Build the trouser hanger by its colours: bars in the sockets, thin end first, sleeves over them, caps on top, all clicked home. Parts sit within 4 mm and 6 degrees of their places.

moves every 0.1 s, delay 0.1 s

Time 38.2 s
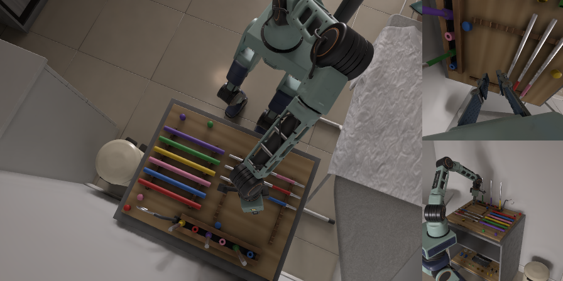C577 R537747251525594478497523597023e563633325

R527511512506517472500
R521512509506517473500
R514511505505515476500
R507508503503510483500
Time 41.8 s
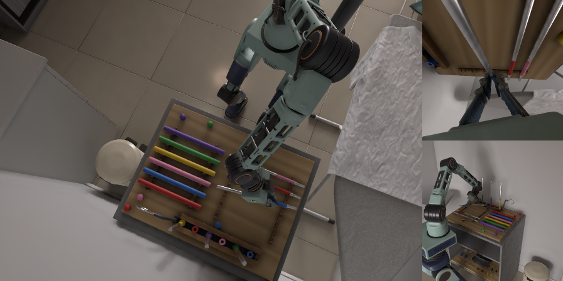C577 R549750253543586471515524596010e558634324

R492481479489485527500
R491482476489485527500
R490484475489485527500
R491484473489485527500
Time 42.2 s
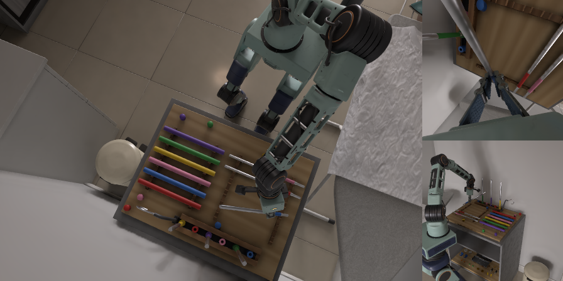C577 R546742244513592464480538590010e570627331

R490486473489485527500e524501506
R490488473489485527500e521503503
R490491474489485527500e514503501
R489493475488485527500e505502499
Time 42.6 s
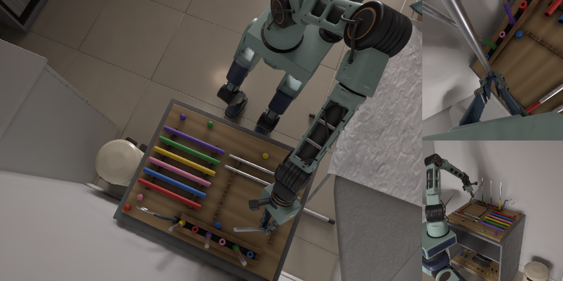C577 R541736232487585449444536575010e580627333

R490496476489485527500
R490498479489485527500
R492500481489485527500e473503490
R494500484489485524500e481509487
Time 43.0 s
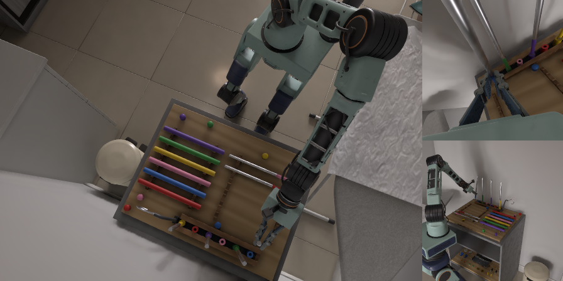C577 R537734222469565431418518554010e578628331

R497502489492488518500e490511488
R499503493495493512500e495510491
R498501497497497506500e499506496
R499500499499499502500
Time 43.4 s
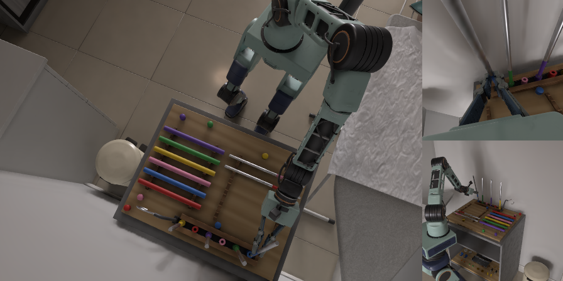C577 R535735218466549420408501540010e573632327

hold
hold
hold
R500504501
R500507501
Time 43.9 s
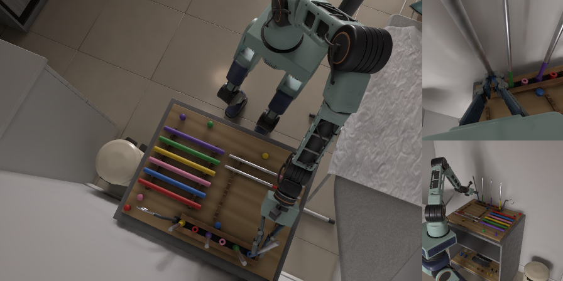C577 R535735218466549420408500539010e573633327

R500508501
R500506500
R500504501
R501503502
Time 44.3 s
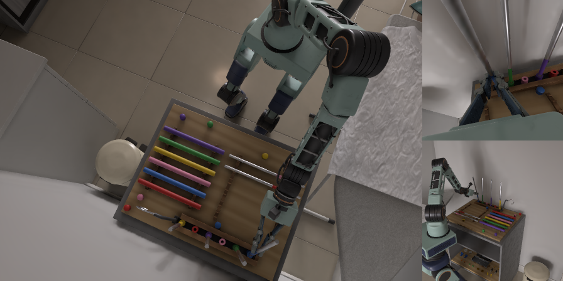C577 R535738218466549420408500539010e573635325

R501502503
R501501502501500499500
R498500496508500497500
R494499489515500494500
